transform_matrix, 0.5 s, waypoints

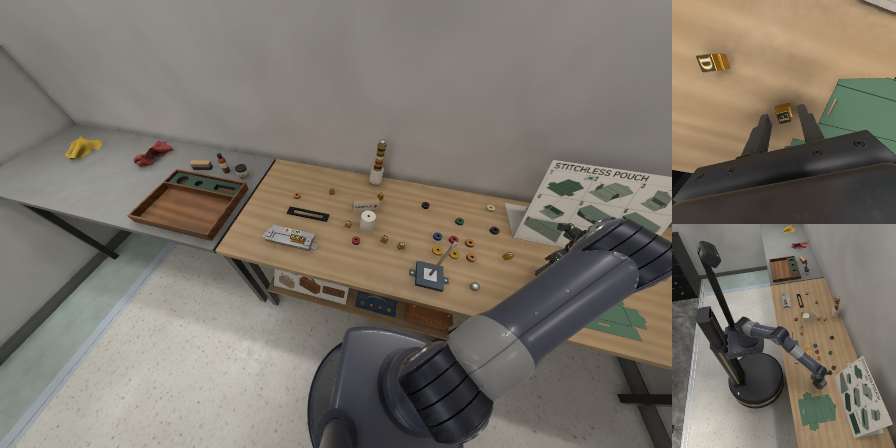R 508 -449 36, 0 1 -100, 51 -86 -1, 40. Base. Camera 13 169 746, 58 14 -80, 24 -97 0
matrix: 0.859 0.511 -0.001 0.508 0.511 -0.859 0.005 -0.449 0.001 -0.005 -1.000 0.036; gripper: 0.040
base: 0.000 0.000 0.000

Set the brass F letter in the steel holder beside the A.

matrix: 0.859 0.511 0.000 0.508 0.511 -0.859 -0.003 -0.449 -0.001 0.002 -1.000 0.029; gripper: 0.000
